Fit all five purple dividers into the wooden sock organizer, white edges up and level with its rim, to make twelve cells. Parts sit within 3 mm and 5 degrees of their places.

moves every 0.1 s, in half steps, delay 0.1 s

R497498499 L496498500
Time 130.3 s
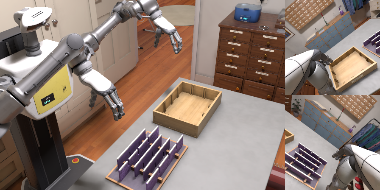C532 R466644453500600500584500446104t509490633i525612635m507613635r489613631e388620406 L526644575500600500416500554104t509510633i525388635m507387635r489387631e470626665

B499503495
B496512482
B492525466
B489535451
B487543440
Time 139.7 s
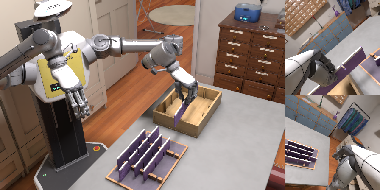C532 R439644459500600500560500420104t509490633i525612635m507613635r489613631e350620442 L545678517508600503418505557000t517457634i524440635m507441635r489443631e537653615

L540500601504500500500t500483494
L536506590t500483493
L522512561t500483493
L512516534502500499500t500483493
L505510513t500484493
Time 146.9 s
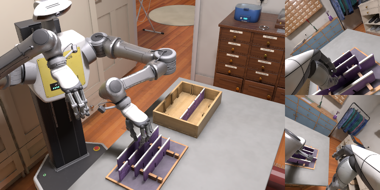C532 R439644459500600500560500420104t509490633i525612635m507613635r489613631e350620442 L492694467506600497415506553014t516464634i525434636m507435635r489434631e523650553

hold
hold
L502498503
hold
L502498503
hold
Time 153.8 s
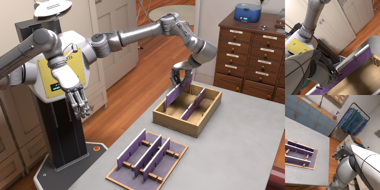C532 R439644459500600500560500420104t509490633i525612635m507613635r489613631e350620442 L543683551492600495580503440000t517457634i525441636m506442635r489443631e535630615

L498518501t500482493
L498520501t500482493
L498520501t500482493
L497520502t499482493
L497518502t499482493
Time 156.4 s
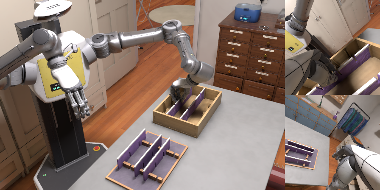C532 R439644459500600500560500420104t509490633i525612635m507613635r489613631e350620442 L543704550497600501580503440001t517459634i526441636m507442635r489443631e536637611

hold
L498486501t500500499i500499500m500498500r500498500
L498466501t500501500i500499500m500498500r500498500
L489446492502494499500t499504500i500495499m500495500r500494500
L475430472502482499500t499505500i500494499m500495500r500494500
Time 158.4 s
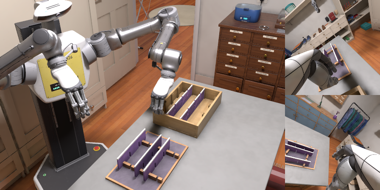C532 R439644459500600500560500420104t509490633i525612635m507613635r489613631e350620442 L511689508499600498535502594014t516464634i525434635m507435635r489434632e532622618

L455498452497434499500
L456500449497434499500
L455500447497432499500
L456498446496430497500
L456498446496428497500e495508381
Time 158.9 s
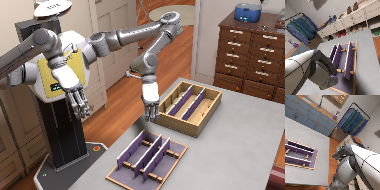C532 R439644459500600500560500420104t509490633i525612635m507613635r489613631e350620442 L499688492501600497466503594014t516464634i525434635m507435635r489434632e534626598

L456500446497428499500
L456500446499430498500
L454504446499434498500
L450510439501442497500e443498358
L452518442501456497500
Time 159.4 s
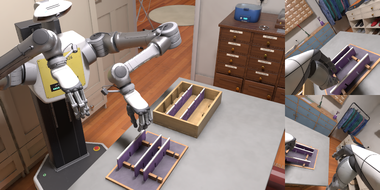C532 R439644459500600500560500420104t509490633i525612635m507613635r489613631e350620442 L488689478502600498421503561014t516464634i525434635m507435635r489434632e525625563

L466528459499476498500
L483528482499494498500
L496514497
L499502503
hold
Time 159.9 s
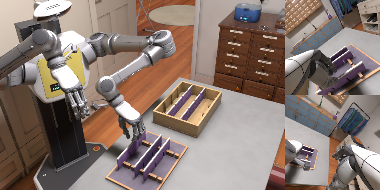C532 R439644459500600500560500420104t509490633i525612635m507613635r489613631e350620442 L484694472504600498415504553014t516464634i525434635m507435635r489434632e520628552

hold
hold
hold
L502500503
hold
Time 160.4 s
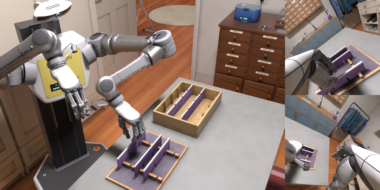C532 R439644459500600500560500420104t509490633i525612635m507613635r489613631e350620442 L484695472504600498415504553014t516464634i525434635m507435635r489434632e520629552

hold
hold
L501518502
L501536502
L500542500
L500538500
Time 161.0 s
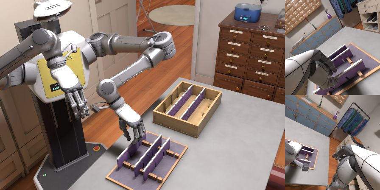C532 R439644459500600500560500420104t509490633i525612635m507613635r489613631e350620442 L484700472504600498415504553014t516464634i525434635m507435635r489434632e520633551

L499522503
L497506504
hold
hold
L501500502t500498500m500502500r500502500
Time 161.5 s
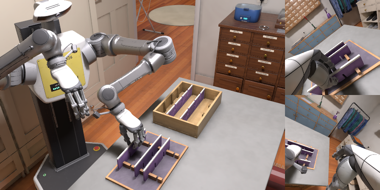C532 R439644459500600500560500420104t509490633i525612635m507613635r489613631e350620442 L484704472504600498415504553014t516464634i525434635m507435635r489434632e521635551

Lt501495500i500503501m500505500r500506500
L499500503t501495500m500505500
L498500501t501495500i500504500m500505500r500506500
Lt501496500i500506500m500505500r500506500
L499494503t500501500i500506500m500505500
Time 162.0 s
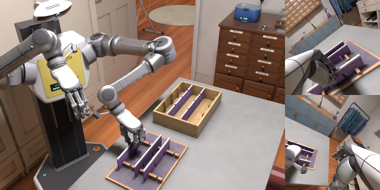C532 R439644459500600500560500420104t509490633i525612635m507613635r489613631e350620442 L484705472504600498415504553003t517460635i525440636m507441636r489442632e521636551

L499476503i500506500m500500499r500500499e499484503
L499454503t501493498i499502499m500502499r500503499e495468503
L499428503t502484495i498504497m500502498r500502499e496454509
L504412507t503478493i498507496m499506498e498448517
L523408529500498500500t502480492i498510495m499506497r500503499
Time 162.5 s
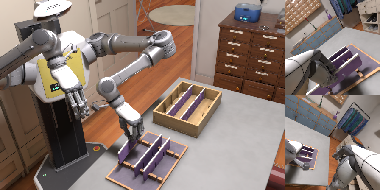C532 R439644459500600500560500420104t509490633i525612635m507613635r489613631e350620442 L484691473504600498415504553000t517458634i525441635m507442635r488444632e520626554

L545418553502492499500t502482493i498512495
L566446573502472499500t502482493
L579476584504454500500t501482493m500506497r500503499e521480562
L582494589504444500500t501482493e513474557
L582498589506438499500t501482493e504458553
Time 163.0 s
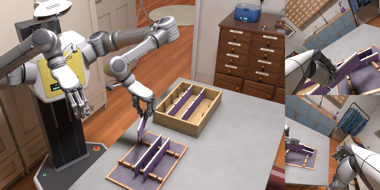C532 R439644459500600500560500420104t509490633i525612635m507613635r489613631e350620442 L504679494504600501402503520000t517458634i524441635m506443635r488445631e526616571

L583498591506436499500t501482493e496450550
L583498591506436499500t501482493e493452550
L583498591506436499500t501482493e491456546
L585498590506436499500t501482493i498511496e493464545
L585498590507438501500t501482493e492468543
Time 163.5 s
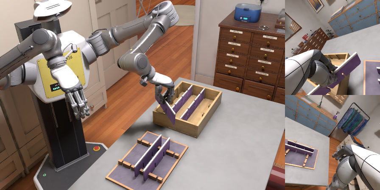C532 R439644459500600500560500420104t509490633i525612635m507613635r489613631e350620442 L525679516501600506406503467000t517458634i524441635m506443635r488445631e525604587

L584498593505438502500t501482493r501503499e496480541
L584498593505436502500t501482493e502492540
L584500593505438502500t500482493e501494534
L580502586504450500500t500482493e503502537
L571506577502464499500t500482493e507514537
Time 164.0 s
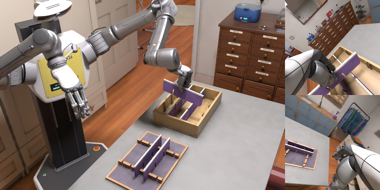C532 R439644459500600500560500420104t509490633i525612635m507613635r489613631e350620442 L547679540494599508436503423000t517458634i524441636m506443635r489445631e525601600

L550514557502480499500t500482493
L529518536t500482493
L512510516t500483493
Lt500483493
Lt500482493
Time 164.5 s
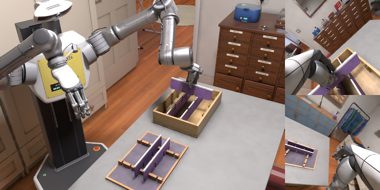C532 R439644459500600500560500420104t509490633i525612635m507613635r489613631e350620442 L555682548493599508443503418000t517458634i524441636m506443635r489445631e526604606

Lt500482494i499511496
L498498501t500482494
Lt500482494
Lt500482493i498510496
L496498500t500482493r500503498
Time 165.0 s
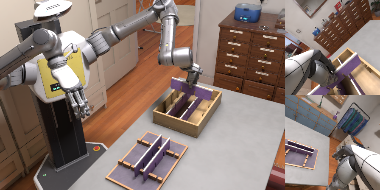C532 R439644459500600500560500420104t509490633i525612635m507613635r489613631e350620442 L555682548493599509443503418000t517458635i525441636m506443635r489445631e526604605

Lt500482493
Lt500482493
Lt500482493r500502499
Lt500482493
L497498499500504500500t500482493
L499500498497510499500t499482493
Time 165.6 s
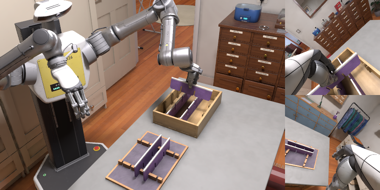C532 R439644459500600500560500420104t509490633i525612635m507613635r489613631e350620442 L555682548494599509441503419000t517458634i525441636m506443635r489445631e526604605

L500504500496514497500t499482493
L500508500495514496500t499482493
L500512500496510497500t499482493
L498514501t499482493
L497518499t499482493
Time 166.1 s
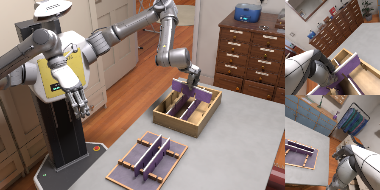C532 R439644459500600500560500420104t509490633i525612635m507613635r489613631e350620442 L556686548496600506435502424000t517458634i525441636m506443635r489445631e527606608

L497518499t499482493
L498518501499500498500t499482493
L498516501t499482493
L498516501t499482493
L500512500t499482493
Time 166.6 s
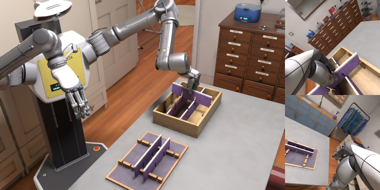C532 R439644459500600500560500420104t509490633i525612635m507613635r489613631e350620442 L556691548496600506435502424000t517458634i525441636m506443635r489445631e528608607

L500510500498500497500t499482493
L497510502493500492500t499482493
L495514503492500490500t499482493
L495518503494500490500t499482493
L495522503496500493500t499482493i499509496e503504494
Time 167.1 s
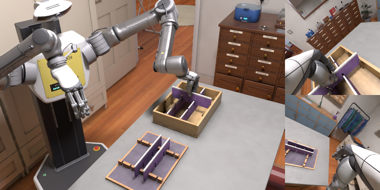C532 R439644459500600500560500420104t509490633i525612635m507613635r489613631e350620442 L555696548504600502435504424000t517458634i525441636m506443635r489445631e529609608

L494526501497500495500t499482493e504504491
L494526501t499482493e505508488
L497526502t499482493
L498522501t499483493
L498516501t498483493
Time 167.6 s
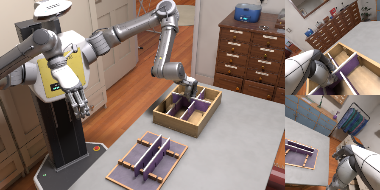C532 R439644459500600500560500420104t509490633i525612635m507613635r489613631e350620442 L555703548505600501435504424000t517458634i525441635m506443635r489445631e530611606

L498510501t498483493
L498506501t498482494
Lt498482494
Lt498482494i498509497r499501499
Lt498482494
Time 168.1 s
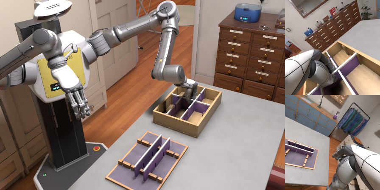C532 R439644459500600500560500420104t509490633i525612635m507613635r489613631e350620442 L555704548505600501435504424000t517458634i525441635m506443635r489445631e530612606

Lt498482493
Lt498483493
Lt499491497i499505498m500503499r500501500
Lt500500501i500501500m500501500r501500500
L498496501t500501500i500499500m500499500r500499500
hold
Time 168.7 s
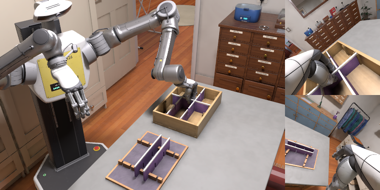C532 R439644459500600500560500420104t509490633i525612635m507613635r489613631e350620442 L555704548505600501435504424003t517460635i525440636m507442635r489444631e530612606

L498486501t500500499i500499499m500499499r500498500
L498466501t500501500i500499500m500499500r500498500
L491444489500504500500t499504500i500495500m500495500r500495500
L481426470500508500500t499505499i500495500m500494500r500492500
L468434442500520500500t499504500i500497500e485466465
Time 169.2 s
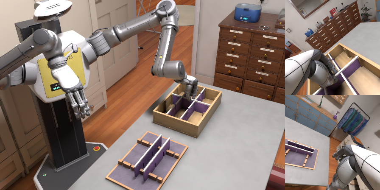C532 R439644459500600500560500420104t509490633i525612635m507613635r489613631e350620442 L554693545505600500433504426011t516463634i525435636m506437635r488439631e528608607

L453462412500538500500t500501500r500495501
L445484393502550499500
L442494388503556501500
L442498388501556502500e489496423
L443498390500556500500e487496427
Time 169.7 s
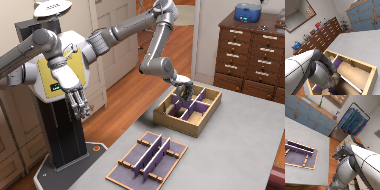C532 R439644459500600500560500420104t509490633i525612635m507613635r489613631e350620442 L540688517505600500407504463014t516464634i525434636m507435635r488434631e525604589

L441498391500556500500e486502430
L441500391498556501500e485508433
L443500390498556501500e485510435
L445500389500556500500e485512435
L442500388500558500500e483516436
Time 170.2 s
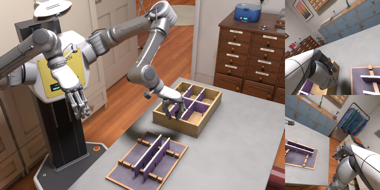C532 R439644459500600500560500420104t509490633i525612635m507613635r489613631e350620442 L526688490504600500401504509013t516464634i525434636m507435635r488434631e520604571

L442498388498558501500e482518439
L446504395498550501500e481522437
L450512402497538499500e476526433
L462522423497522499500
L477528455498510501500
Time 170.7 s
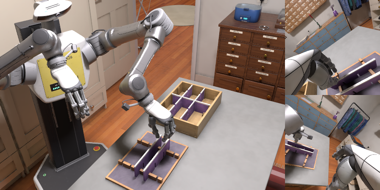C532 R439644459500600500560500420104t509490633i525612635m507613635r489613631e350620442 L511690461504600499414504551013t516464634i525434636m507435635r488434631e514609554

L490526483
L498512497
hold
hold
L499500503
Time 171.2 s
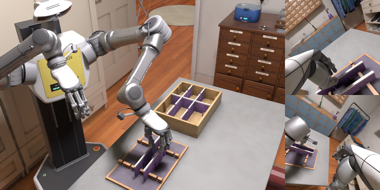C532 R439644459500600500560500420104t509490633i525612635m507613635r489613631e350620442 L509694457503600498415504553013t516464634i525434636m507435635r488434631e513612551

hold
hold
L502498503
hold
hold
hold
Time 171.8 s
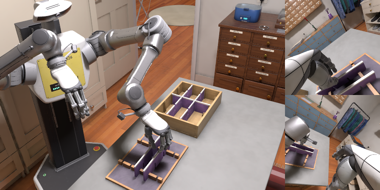C532 R439644459500600500560500420104t509490633i525612635m507613635r489613631e350620442 L510695457503600498415504553013t516464634i525434636m507435635r488434631e513612551

L499518503
L499538503
L501544502
L500538500497500499500
L498524501e500516491
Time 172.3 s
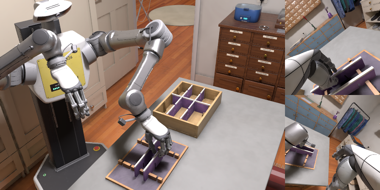C532 R439644459500600500560500420104t509490633i525612635m507613635r489613631e350620442 L510703456504600498415504553013t516464634i525434636m506435635r488434631e515618550

hold
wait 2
L499498503
hold
Lt501496500i500505500m500503501r500504500
Lt501494500i500506500m500504501r500505500
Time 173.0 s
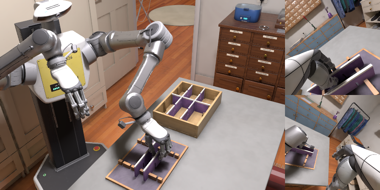C532 R439644459500600500560500420104t509490633i525612635m507613635r489613631e350620442 L510705457504600497415505553013t516464634i525435636m507435635r488434632e514618549

L499500503i500506500m500505500r500506500
Lt501495500i500507500m500506500r500506500
Lm500506500r500506500
Lt500498500i499503499m500501500r500503500
L499488503t501490496i498505497m500501498r500502499
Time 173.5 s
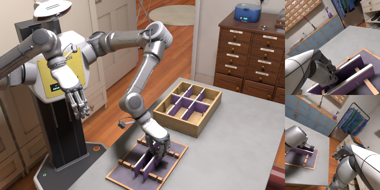C532 R439644459500600500560500420104t509490633i525612635m507613635r489613631e350620442 L510705457504600497415505553002t517460635i526442637m507442636r488442632e514618549

L499468503t502482493i498507496m500502497r501503499
L499440503t502479491i498510495m500504497
L499416503t502481493r500504498e489454513
L507406521t502482493i498512495m499505498r500504498
L524410551500498500500t502482493
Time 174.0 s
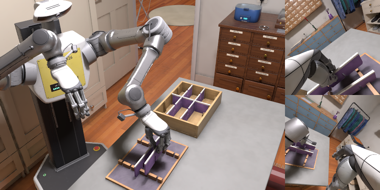C532 R439644459500600500560500420104t509490633i525612635m507613635r489613631e350620442 L510691457504600497415505553000t517458634i525441636m507441635r489443632e514608555

L540434581503486501500t502482493r500503499
L551466600504468500500t502482493i497512496m500504498e515470565
L556488608503456498500t502482493e513478557
L555496611504448500500t502482493e513486552
L556498613506444499500t502482493e513490548
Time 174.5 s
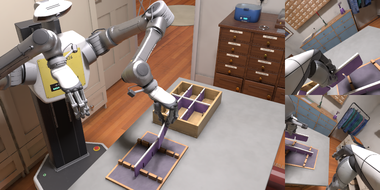C532 R439644459500600500560500420104t509490633i525612635m507613635r489613631e350620442 L524679484504600500403504525000t517458634i526442636m506442635r488443632e519600574

L556500613506444499500t502482493e512494546
L556500613506444499500t502482493e512496546
L558500612507444501500t502482493e512500546
L558500612507444501500t502482493e511502549
L556500613505444502500t502482493e510506551
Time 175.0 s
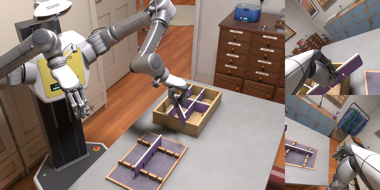C532 R439644459500600500560500420104t509490633i525612635m507613635r489613631e350620442 L539679514502600506404503474000t517458634i526442636m506442635r488443632e522599589

L556500613505444502500t502482493e510508551
L558498612505444502500t502482493e509510550
L559500614505444502500t501482493e510512551
L557500615505444502500t501482493e508514551
L555502611505452502500t501482493m500503499
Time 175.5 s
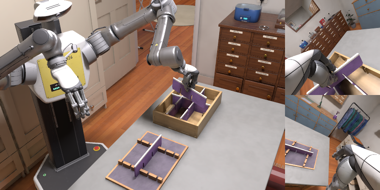C532 R439644459500600500560500420104t509490633i525612635m507613635r489613631e350620442 L553679541496600508426503433000t517458634i526442636m507442635r488443632e525601606

L551504604504464503500t501482493
L540510583503478501500t501482493r500504498
L526516554t501482493
L513514527t501482493
L503506510t501482493i497512495r501503499
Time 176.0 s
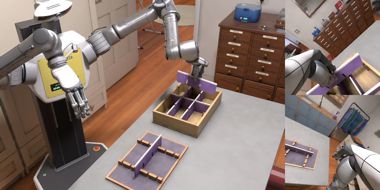C532 R439644459500600500560500420104t509490633i525612635m507613635r489613631e350620442 L565682563493599508443503418000t517458634i526442636m507442635r488443631e526606619

Lt501482493
Lt501482493
L497498502t501482493
L497502499502500499500t501482493
L498508497501504497500t501482493
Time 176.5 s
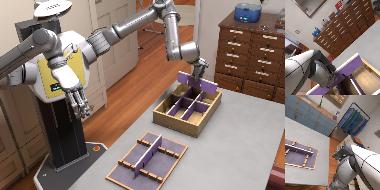C532 R439644459500600500560500420104t509490633i525612635m507613635r489613631e350620442 L565683563493599509443504418000t517458634i525442636m507442635r489443632e526607618

L498514497501504497500t501482493
L496518500t501482493
L496518500t501482493
L497516499t501482493
L498516501t501482493e503500485
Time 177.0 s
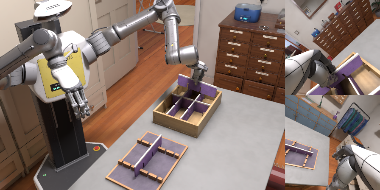C532 R439644459500600500560500420104t509490633i525612635m507613635r489613631e350620442 L565688563495599510442505419000t517458634i525442636m507442635r489443632e527608617

L498518501t501482493
L497516499t501482493
L499512498t501482493i498511495
L500510500498500497500t501482493
L497510502495500491500t501482493
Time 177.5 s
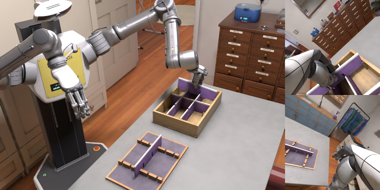C532 R439644459500600500560500420104t509490633i525612635m507613635r489613631e350620442 L565693563495599509442505419000t517458634i525442636m507442635r489443632e528609616

L495514503494500490500t501482493
L493518504494500490500t501482494
L495520503495500491500t501482494i498511496r500504498e507520508
L495524503495500496500t501482494e509524504
L495526503t501482493
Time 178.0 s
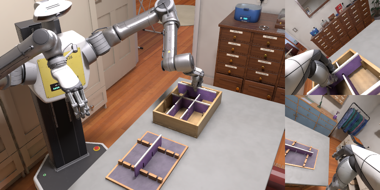C532 R439644459500600500560500420104t509490633i525612635m507613635r489613631e350620442 L564698563503600505442506419000t517458634i525442636m507442635r489443632e529613619

L497526502499500498500t501482493
L498522501t501482493
L498516501t501482493
L497508502t501482493
L497504502t501482493
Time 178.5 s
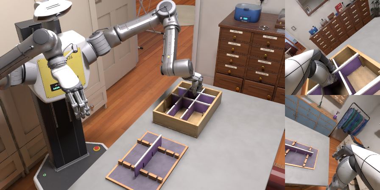C532 R439644459500600500560500420104t509490633i525612635m507613635r489613631e350620442 L564704563504600504442506419000t517458634i525442636m507442635r489443631e530615617

L498502501t501482493
Lt501482493
Lt501482493
Lt501482493
Lt501482493
Lt500491497i499506498m500502499r500502499
L498498501t500500501i500501500m500501500r500501500
Lt500501500i500499500m500499500r500499500
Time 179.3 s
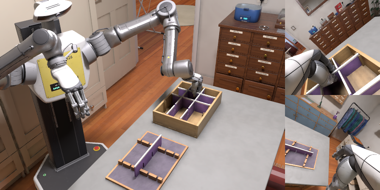C532 R439644459500600500560500420104t509490633i525612635m507613635r489613631e350620442 L564705563504600504442506419001t517458634i525441636m507442635r489443631e530615617

L497496499
L496486500t500500499i500499500m500498500r500498500
L497468502i500498500m500498500r500498500
L492448493500502500500t499504499i500494499m500495500r500495500
L482428476500504500500t499505500i499494499m500495500r500493500
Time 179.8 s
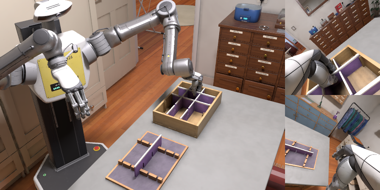C532 R439644459500600500560500420104t509490633i525612635m507613635r489613631e350620442 L564698563504600504441505419006t517461634i525438636m507439635r489440631e529613619

L467432450500514500500t499504500
L449456421500528500500t500501500i500499500e496472447
L436480403500540500500e497474429
L434494397500544500500
L434498397500546500500
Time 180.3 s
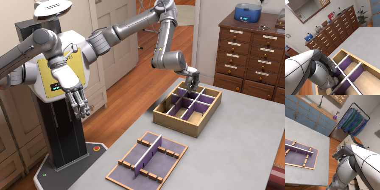C532 R439644459500600500560500420104t509490633i525612635m507613635r489613631e350620442 L552689544505600503424506435013t516464634i525434635m507435635r489434632e528607607

L434498397501548502500
L432498398499548503500e490490425
L434498397498548501500e489492426
L434498397498548501500e488496429
L434500397498548501500e488502429
